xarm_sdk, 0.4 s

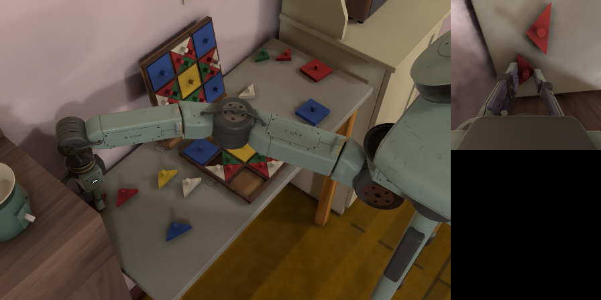R 797 396 37, 0 0 -100, -99 13 0, 30. Base. Camera 56 736 1133, 41 -48 -77, -77 -64 -1
arm.set_servo_cartesian([797.5, 396.1, 36.6, -179.9, 0.0, -97.5])
arm.set_gripper_position(214)
base.move(0.0, 0.0, 0.0)

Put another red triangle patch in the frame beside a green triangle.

arm.set_servo_cartesian([797.1, 395.8, 36.8, -179.9, 0.0, -97.5])
arm.set_gripper_position(1)
base.move(-0.1, -0.1, 0.0)
